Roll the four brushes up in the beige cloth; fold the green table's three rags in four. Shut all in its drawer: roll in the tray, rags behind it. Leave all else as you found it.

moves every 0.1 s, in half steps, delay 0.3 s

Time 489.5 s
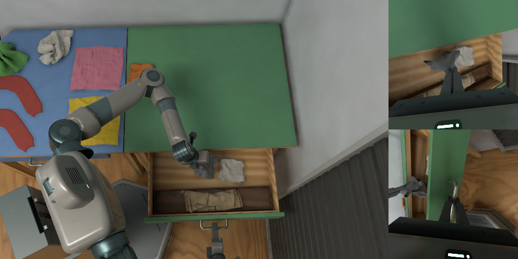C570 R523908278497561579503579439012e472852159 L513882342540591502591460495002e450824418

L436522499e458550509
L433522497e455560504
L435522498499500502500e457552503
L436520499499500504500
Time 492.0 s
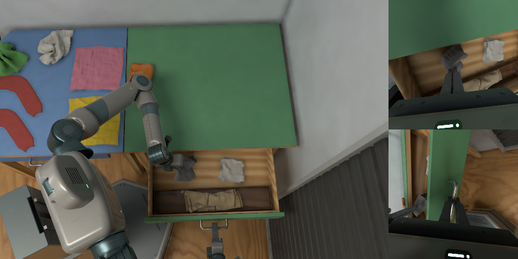C570 R523908278497561579503579439012e472852159 L482894342530595501595470496002e436840421

L454504497498500513500
L454506497498500513500
L458508499500500512500
L458512499500500512500
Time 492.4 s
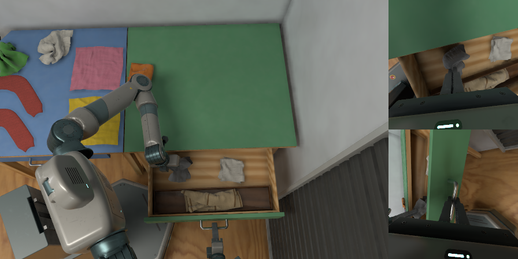C570 R523908278497561579503579439012e472852159 L474894341523597501597477496002e435840421

L460514500500500512500
L461516498500500512500
L463516498500500512500
L474512500
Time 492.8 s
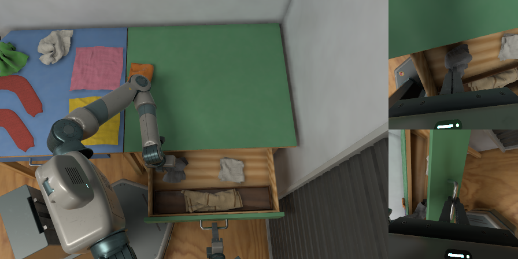C570 R523908278497561579503579439012e472852160 L468896341517599500599483496002e433842421

L486506500501500506500
hold
hold
hold
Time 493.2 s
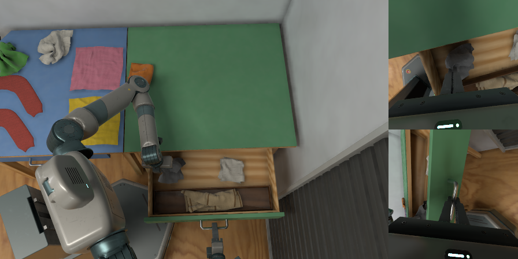C570 R523908278497561579503579439012e472852160 L462898340511599500599489496002e431844421

hold
L490512501499500504500e498500503
L484526499499500509500e494504501
L478536500498500513500
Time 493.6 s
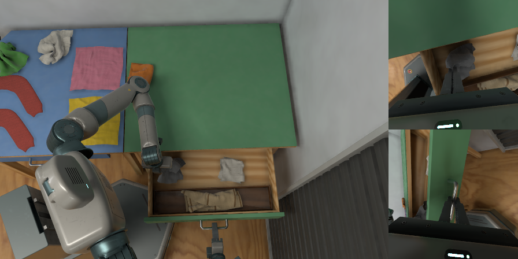C570 R523908278497561579503579439012e472852160 L462899340510599501599490496002e432844420

L481536500498500513500
L484534499498500513500
L487532498498500513500
L489532498498500513500
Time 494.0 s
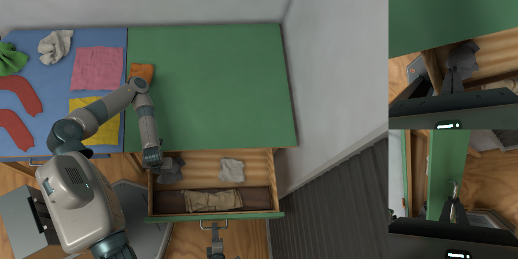C570 R523908278497561579503579439012e472852159 L459904340504600500600496496002e431845420

L493530500500500512500
L493528500500500512500
L494524501501500510500
L497516501500500507500
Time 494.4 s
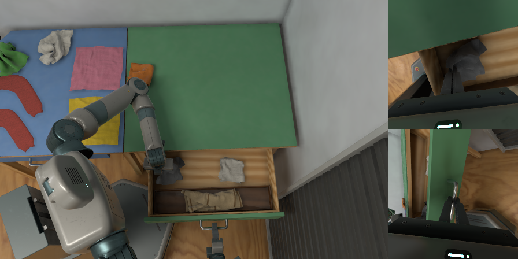C570 R523908278497561579503579439012e472852159 L458909340496600500600504496002e430847419

L497508501
hold
hold
hold
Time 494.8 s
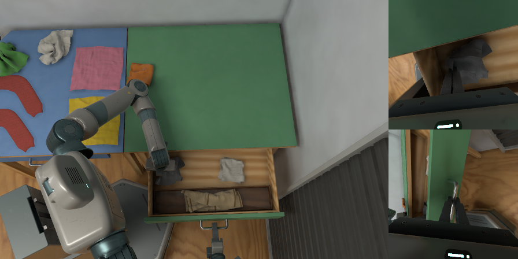C570 R523908278497561579503579439012e472852159 L457912340492600500600508496002e430848418

L497500501499500502510
L496498499501500503500
hold
L497496501501500503506
hold
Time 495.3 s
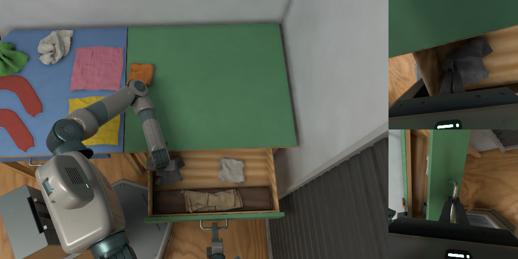C570 R523908278497561579503579439012e472852159 L457913340491600499599509496012e430848418

L497494501
L498488499
L500478500499500497504
L504466501
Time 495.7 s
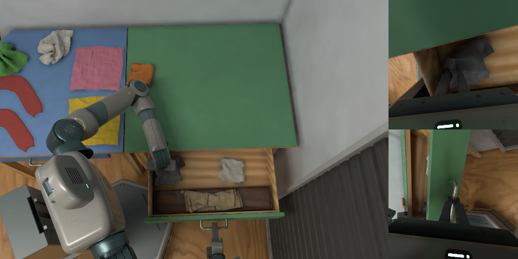C570 R523908278497561579503579439012e472852159 L457912340489599500599511496018e430848418

L506456502501500496514e517476506
L511450502
L511448505501500496513
L512446508501500496500
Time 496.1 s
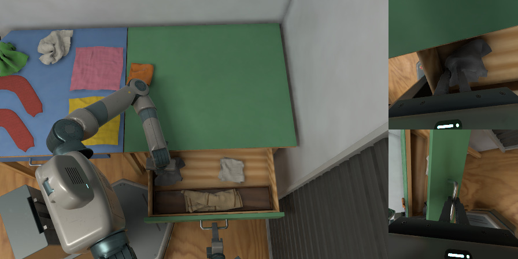C570 R523908278497561579503579439012e472852159 L458908340491600499599509496036e432846419

L511444512501500496514
L513442516501500496500
L516440520501500496513
L518434524500500493500
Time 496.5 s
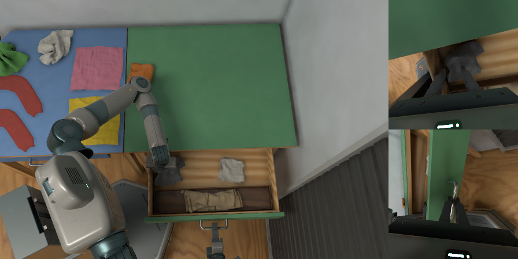C570 R523908278497561579503579439012e472852160 L460899341493600500600507496063e435841420

L519432526500500493514
L521428530500500493500
L521430530500500493500e505446525
L515448521e505458518
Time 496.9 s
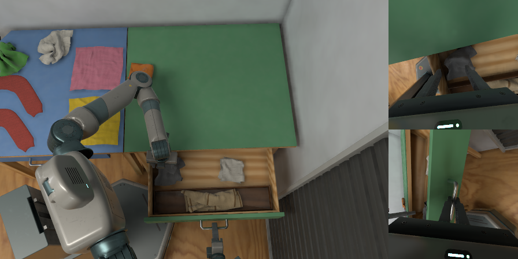C570 R523908278497561579503579439012e472852159 L463887345497600500600503496090e436835423

Le503476509
hold
hold
hold
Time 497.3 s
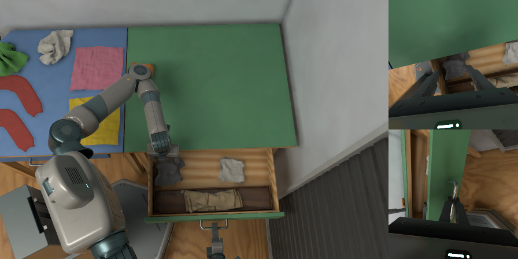C570 R523908278497561579503579439012e472852159 L466879349500600500600500496090e437828427

L509518475502502501493
L519536448501506503500
L527550429501508503493
L527554429
L521556438500506500493
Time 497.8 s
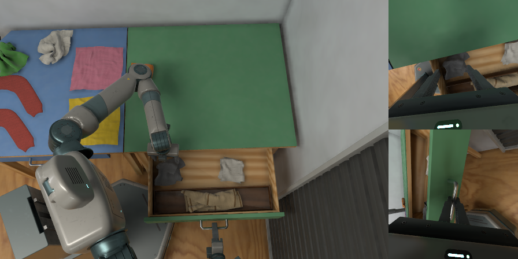C570 R523908278497561579503579439012e472852159 L467880347500600500600500495083e440830424

L517556444
L514556452500502500493
L513558458
L511558469498500499493e504530472
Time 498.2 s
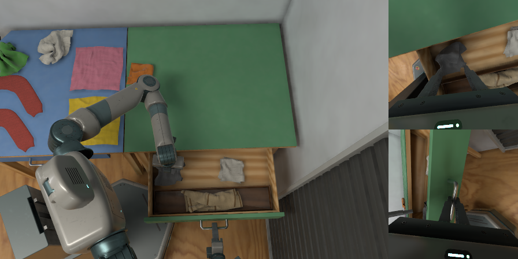C570 R523908278497561579503579439012e472852159 L472891335498600501600502491069e447837414

L506556476e499526480
L504538483498500499493e498516489
L501520491
L499506497500500500493
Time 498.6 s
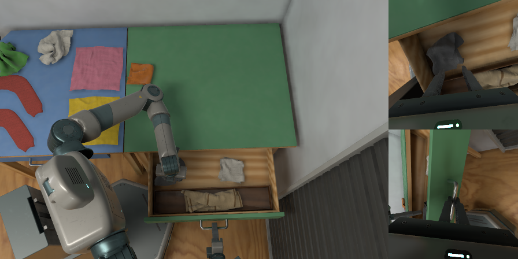C570 R523908278497561579503579439012e472852159 L474900329498600501600502491055e448843408

hold
hold
hold
L496516499
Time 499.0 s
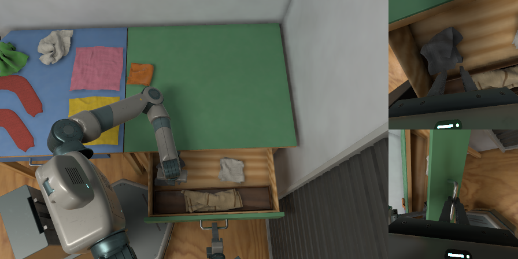C570 R523908278497561579503579439012e472852159 L474903327498600500600502491041e448844407

L496534499
L494546498
L496544499
L496536499
L497528501
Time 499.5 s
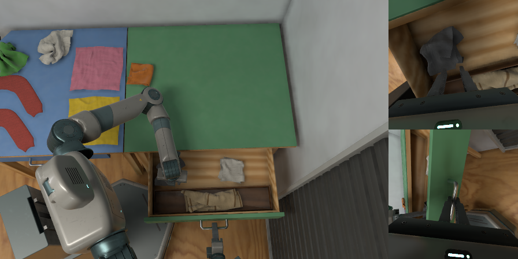C570 R523908278497561579503579439012e472852159 L474907327498600500600502491041e446846406

L497520501
L497514501
hold
hold
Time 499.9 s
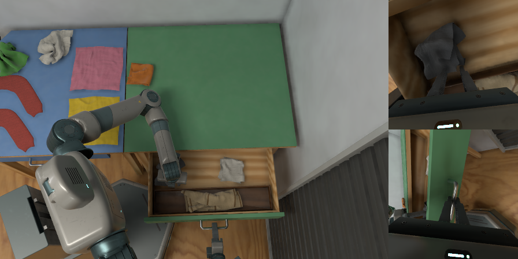C570 R523908278497561579503579439012e472852159 L473913327498600500600502491041e444849406

L500500500
hold
hold
hold
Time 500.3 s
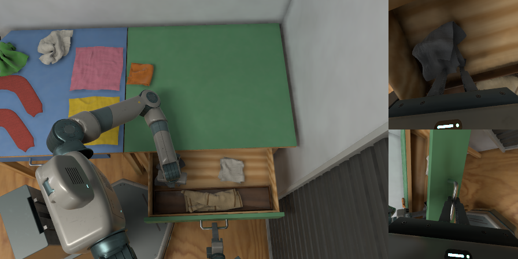C570 R523908278497561579503579439012e472852159 L473915327498600500600502491041e444849406

L497502501
L497506501498500499496
L496506499
L494506501500500500494
L493506500
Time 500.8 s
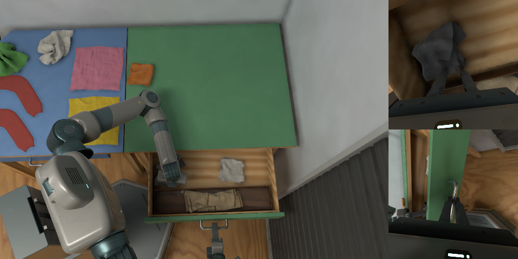C570 R523908278497561579503579439012e472852159 L474915327498600500600502491040e444849406

L492506502501500498493
L490506501
L490506501500500500495
L489506502
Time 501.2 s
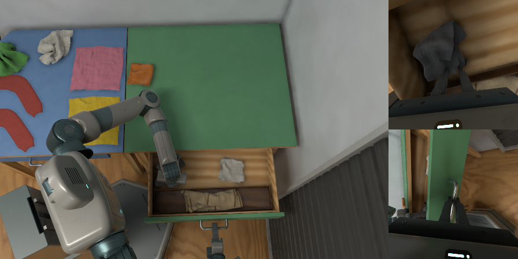C570 R523908278497561579503579439012e472852160 L473915327497600500600503491025e444849406

L489506502499500502494
L489506502
L489506502500500500496
L487506501
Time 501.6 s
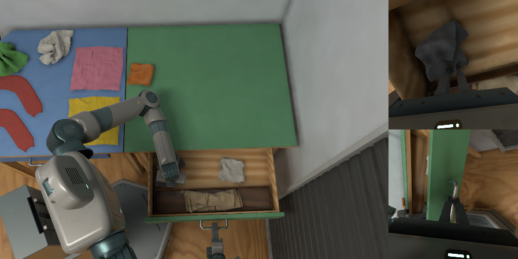C570 R523908278497561579503579439012e472852160 L472915327497600501600503491014e443850406

L489506502501500503497
L487506501
L489506502501500503497
L489506502501500503500
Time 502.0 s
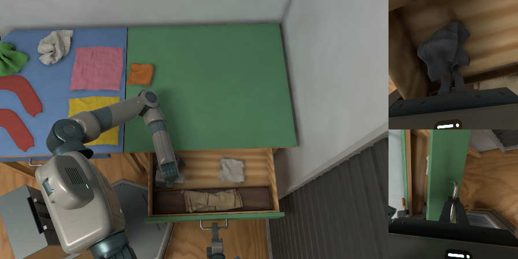C570 R523908278497561579503579439012e472852160 L471915327497600501600503491003e443850406

L489506502
L489506502
hold
L493506503499500502500
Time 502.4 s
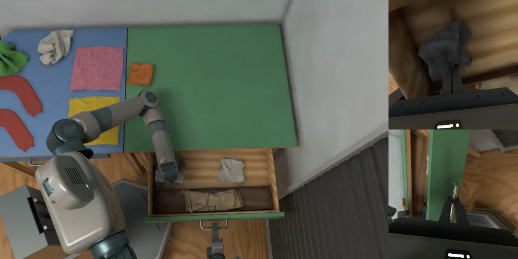C570 R523908278497561579503579439012e472852160 L470915327496600501600504491003e443850406

L494506501
hold
hold
hold
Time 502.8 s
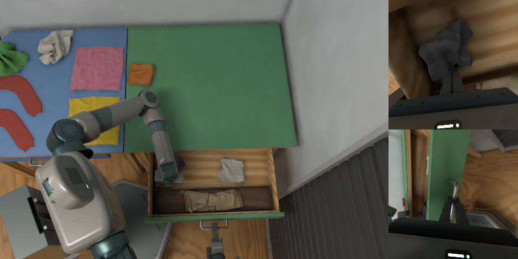C570 R523908278497561579503579439012e472852160 L469915327495600501599505491003e442850406

L495492504e505490503
L495476504500500500500
L496460507
L497448508501500496500
L502440511501502496500
L509434515500502493500
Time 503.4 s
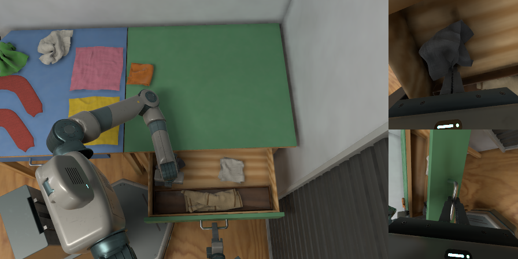C570 R523908278497561579503579439012e472852159 L469913328495600500599505491003e443848407

L517428521500504493500
L524424522499504490500e518450524
L529420526500504488500
L530416524500504488500
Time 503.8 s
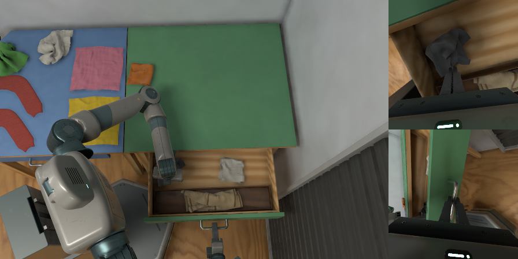C570 R523908278497561579503579439012e472852159 L470901330499600500599501490003e445844410

L529414521500504488500
L529410519500504488500
L529406519500504488500
L527402517502504487500
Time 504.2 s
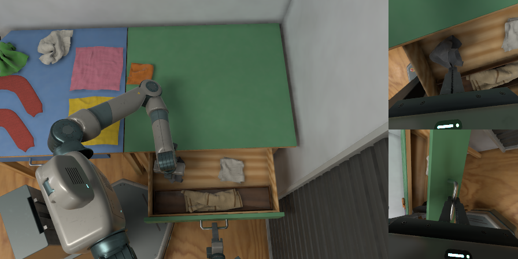C570 R523908278497561579503579439012e472852159 L475890333505600500599496488003e448835414

L527400517502506487500e524416518
L527400517502506487500e526392519
L528400516502504487500e523390520
L528402511502504487500e519404515
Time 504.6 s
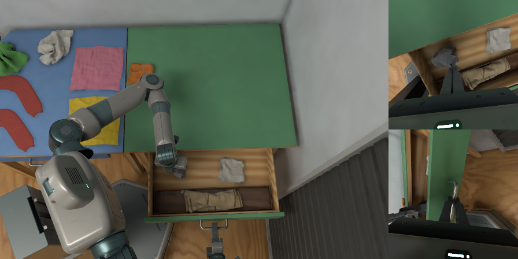C570 R523908278497561579503579439012e472852159 L480872337513599500598488485003e452824416

L526404507503504485500e516422508
L526406507503506485500e512412508
L526408507504506483500e507398512
L528408509501506484500e500400512
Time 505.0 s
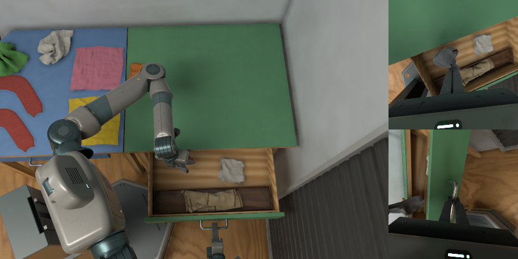C570 R523908278497561579503579439012e472852159 L485856339520598501596480482003e455807419

L529410507502506482500
L527410506501506484500
L527412506502506482500
L527414506502506482500
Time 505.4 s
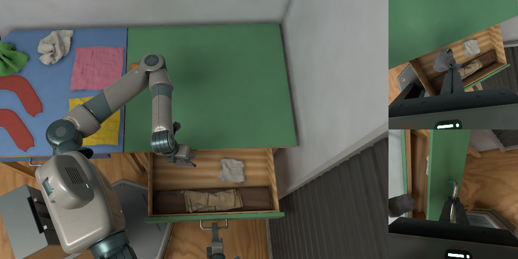C570 R523908278497561579503579439012e472852160 L490842340528596502594473479003e456792421

L527416506503506481500
L526420505505506482500
L518442502
L509468501
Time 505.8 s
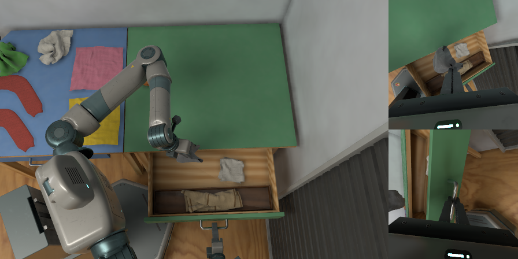C570 R523908278497561579503579439012e472852159 L495828341537593501590464476003e456782421

hold
hold
hold
hold
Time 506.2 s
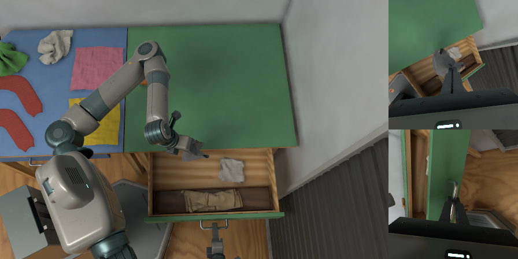C570 R523908278497561579503579439012e472852159 L498819341543590502587459473003e455777421

hold
hold
hold
hold
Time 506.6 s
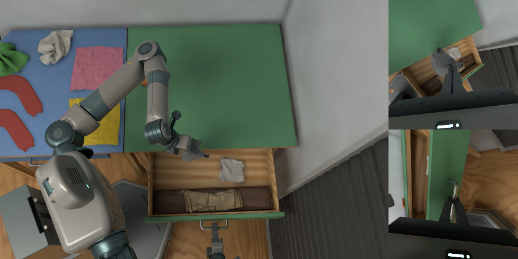C570 R523908278497561579503579439012e472852159 L498819341543590502587459473003e455777421

hold
hold
hold
hold
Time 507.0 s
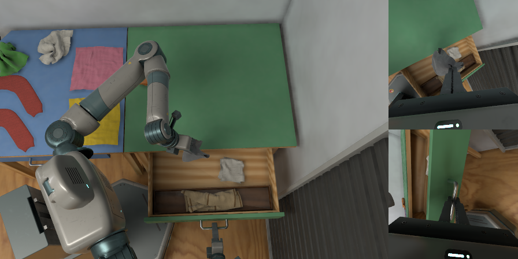C570 R523908278497561579503579439012e472852159 L498819341543590502587459473003e455777421

hold
hold
hold
hold
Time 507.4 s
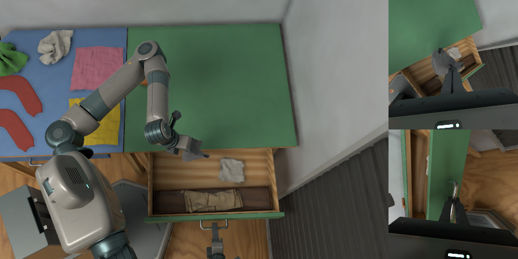C570 R523908278497561579503579439012e472852159 L498819341543590502587459473003e455777421

hold
hold
L479500529501502503500
L460502558500504507500
L445504581500504512500
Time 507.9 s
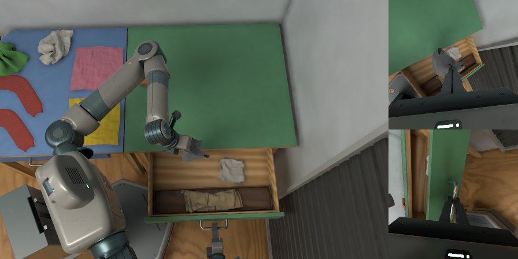C570 R523908278497561579503579439012e472852159 L498819341543590502587459473003e455777421

L441508588500504514500
L441510588502502516500
L442512586502502516500
L440512585502502516500
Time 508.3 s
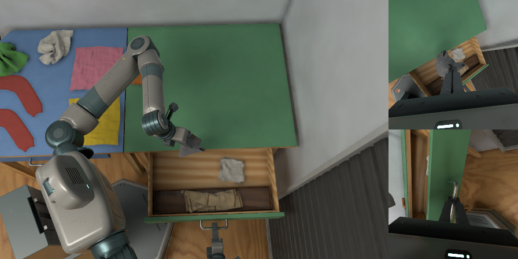C570 R523908278497561579503579439012e472852159 L491820352539592501588463471003e444779430

L439514587501502517500
L435516589501500517500
L431518591499498516500
L428520592499498516500
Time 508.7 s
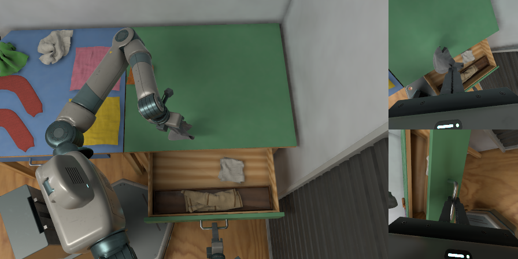C570 R523908278497561579503579439012e472852159 L481822366530595501591471470003e429782440

L425522594499498516500
L426526592500498519500
L431528588500496519500
L443534580500496519500
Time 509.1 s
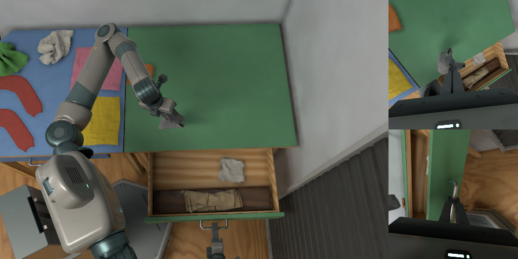C570 R523908278497561579503579439012e472852159 L470826382521598500594480471003e409785447

L459538571500494522500
L480546561501492524500
L499552552500490529500e513518499
L517560544500488529500e534508496
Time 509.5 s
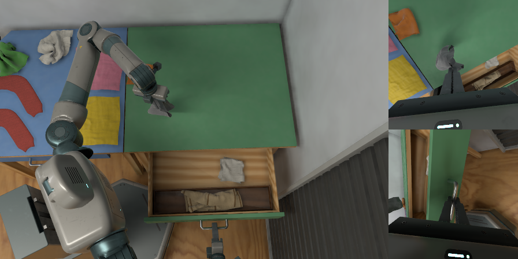C570 R523908278497561579503579439012e472852159 L460831396510599500596490473003e393789450

L529566536500486529500e547504494
L540566526501486524500e561508490
L548564517501486520500e568506487
L558562514504488517500e575504484
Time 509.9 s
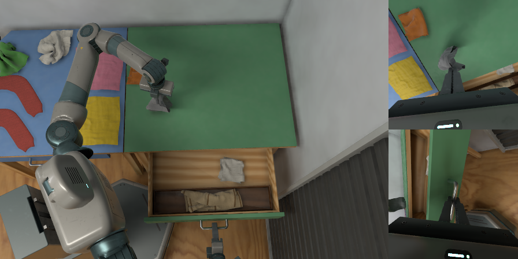C570 R523908278497561579503579439012e472853159 L462841404494600499598506479003e397791450

L566558512504488512500e577506481
L573556509503490509500e579516477
L574556507501492506500e576522475
L575556506501494503500
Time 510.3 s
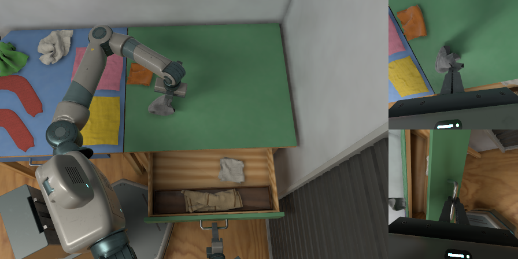C570 R523908278497562579503579439012e472852159 L472853407481598499597519488003e408792448

L572556506502494501500
L572556506
L572554506501496498500
L569550504501496498500
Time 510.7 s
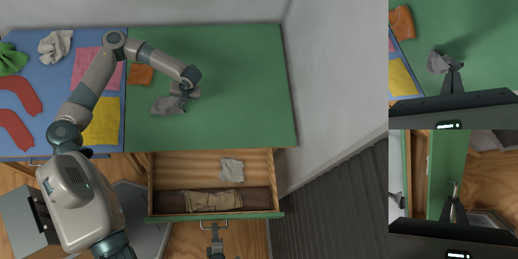C570 R523908278497562579503579439012e472852159 L483861408478598499597521491003e420796444

L563546505
L557540504502498497500
L553536503
L548532503
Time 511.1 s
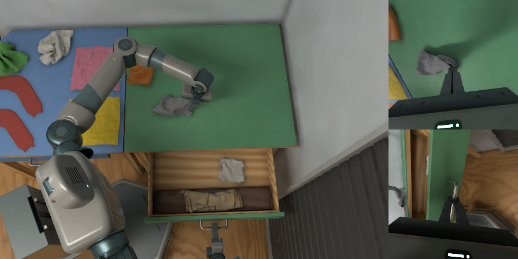C570 R523908278497562579503579438012e472852159 L495870409478598498597522494003e430800439

L546528503502500494500
L543526504503500492500
L538524503501500491500
L534520503501500491500
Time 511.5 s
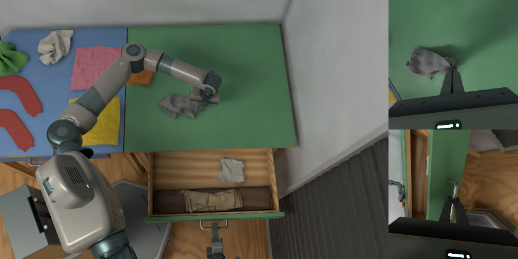C570 R523908278497562579503579439012e472852159 L504876410480598499598520494003e436803435

L529516502501500491500
L521508501500500493500
hold
hold
